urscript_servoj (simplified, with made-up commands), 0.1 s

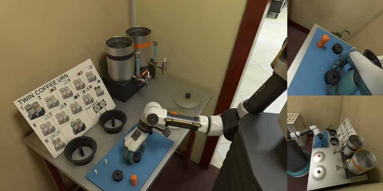R joints 14 -1 83 27 -72 -50, 486 -146 30, 0 0 -100, 68 74 0, 40, tips 15 19 125, 24 74 126, 6 74 125, -10 40 66, -21 39 59. Torso joints 450. Base. Camera 390 397 833, 9 -76 -64, -99 -12 1
servoj([0.2403, -0.0126, 1.4521, 0.4692, -1.2575, -0.8741])
rq_move(148)
set_thumb([0.015, 0.019, 0.125])
set_index([0.024, 0.074, 0.126])
set_middle([0.006, 0.074, 0.125])
set_ring([-0.010, 0.040, 0.066])
set_little([-0.021, 0.039, 0.059])
set_torso([0.450])
set_base([0.000, 0.000, 0.0000])

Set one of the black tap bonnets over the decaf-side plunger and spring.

rq_move(170)
set_thumb([0.015, 0.023, 0.125])
set_index([0.023, 0.068, 0.126])
set_middle([0.006, 0.069, 0.125])
set_ring([-0.010, 0.040, 0.065])
set_base([0.000, 0.000, -0.0003])
